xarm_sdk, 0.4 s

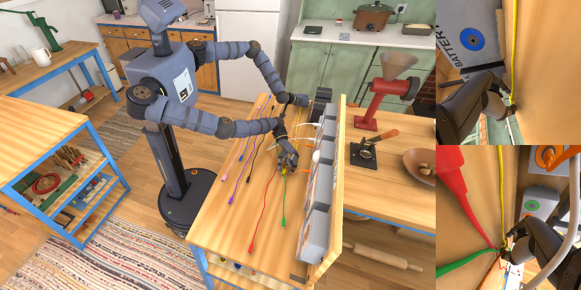R 615 -54 873, -10 -82 -57, 99 -13 2, 18, tips 15 25 124, 14 74 126, 6 43 74, -10 40 66, -21 39 59. L 613 503 870, -1 82 -57, -100 -1 0, 16, tips 14 -25 124, 15 -69 125, 7 -43 74, -10 -40 66, -21 -39 60. Base. Camera 633 -747 1691, -32 64 -70, 92 39 -7
right.set_servo_cartesian([614.8, -54.4, 873.0, 178.1, 55.3, 80.9])
right.set_gripper_position(163)
right.move_thumb(15.0, 25.4, 124.4)
right.move_index(13.7, 74.1, 126.1)
right.move_middle(6.2, 43.4, 74.1)
right.move_ring(-9.6, 39.8, 66.0)
right.move_little(-21.5, 39.3, 59.3)
left.set_servo_cartesian([612.6, 503.3, 870.3, -179.8, 55.4, -89.2])
left.set_gripper_position(142)
left.move_thumb(13.8, -24.8, 124.4)
left.move_index(14.7, -68.5, 125.3)
left.move_middle(6.7, -43.3, 74.0)
left.move_ring(-9.8, -40.4, 66.3)
left.move_little(-21.1, -39.4, 59.9)
base.move(0.0, 0.0, 0.0)

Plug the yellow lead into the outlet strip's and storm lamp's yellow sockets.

right.set_servo_cartesian([612.8, -55.2, 868.7, 180.0, 55.0, 81.9])
right.set_gripper_position(21)
right.move_thumb(15.2, 25.4, 124.4)
right.move_index(15.9, 61.3, 124.1)
right.move_middle(6.5, 43.4, 73.5)
right.move_ring(-9.6, 39.7, 66.0)
right.move_little(-20.7, 38.8, 59.5)
left.set_servo_cartesian([612.8, 503.5, 869.1, -180.0, 55.2, -89.4])
left.set_gripper_position(71)
left.move_thumb(14.8, -30.8, 124.4)
left.move_index(14.6, -63.5, 125.2)
left.move_middle(6.7, -43.3, 73.9)
left.move_ring(-9.9, -39.8, 65.6)
left.move_little(-21.7, -39.3, 59.2)
base.move(-0.1, 0.0, 0.0)
